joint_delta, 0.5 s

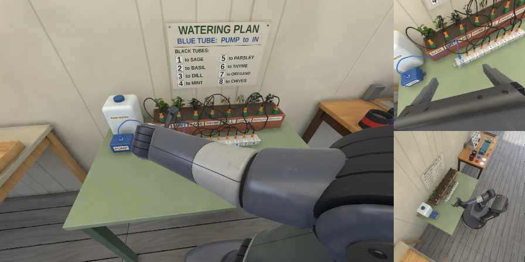R joints -46 4 103 -49 55 80, 433 189 217, 72 -14 -68, -19 -98 1, 110. Torso joints 375. Base. Head -6 41. Camera 24 146 609, 75 -7 -66, -10 -100 0

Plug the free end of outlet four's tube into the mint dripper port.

done
